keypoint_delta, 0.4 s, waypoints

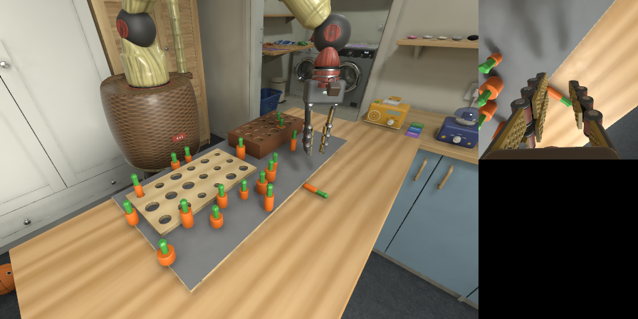R 213 310 534, -1 99 -16, 100 0 -5, 29. Camera 419, -1 55 83, 100 2 0

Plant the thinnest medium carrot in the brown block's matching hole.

R515520407498503536493503575
